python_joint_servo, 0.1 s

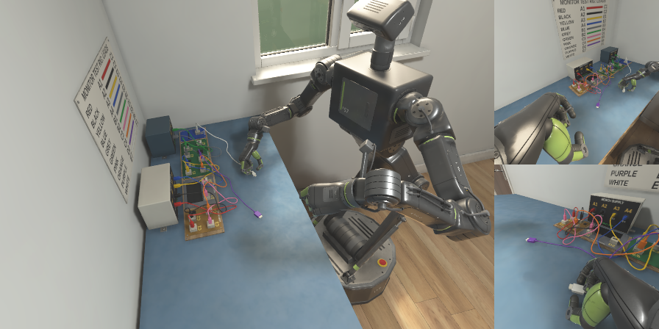R joints -6 37 -3 112 59 -58 17, 412 -220 7, -5 53 -84, 100 8 -1, 12, tips 18 28 106, 18 66 108, 7 44 74, -10 40 66, -21 39 60. L joints 50 56 -20 99 102 -90 8, 445 255 288, -28 -41 -87, -82 57 0, 15, tips 17 -26 106, 17 -68 108, 7 -44 74, -10 -40 66, -22 -39 60. Torso joints 426. Base. Camera 828 679 898, -30 -70 -65, -89 46 -9
right.servo_j([-0.100, 0.646, -0.045, 1.951, 1.028, -1.011, 0.297])
right.gripper.move(0.012)
right.move_thumb(0.018, 0.028, 0.106)
right.move_index(0.018, 0.066, 0.108)
right.move_middle(0.007, 0.044, 0.074)
right.move_ring(-0.010, 0.040, 0.066)
right.move_little(-0.021, 0.039, 0.060)
left.servo_j([0.875, 0.982, -0.343, 1.723, 1.772, -1.572, 0.142])
left.gripper.move(0.015)
left.move_thumb(0.017, -0.026, 0.106)
left.move_index(0.017, -0.068, 0.108)
left.move_middle(0.007, -0.044, 0.074)
left.move_ring(-0.010, -0.040, 0.066)
left.move_little(-0.022, -0.039, 0.060)
torso.move(0.426)
base.move(0.000, 0.000, 0.000)

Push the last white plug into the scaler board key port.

right.servo_j([-0.064, 0.660, -0.061, 1.902, 1.089, -1.012, 0.226])
right.gripper.move(0.013)
right.move_thumb(0.018, 0.027, 0.106)
right.move_middle(0.007, 0.044, 0.075)
right.move_little(-0.021, 0.039, 0.059)
left.gripper.move(0.016)
left.move_thumb(0.017, -0.025, 0.106)
left.move_index(0.017, -0.069, 0.108)
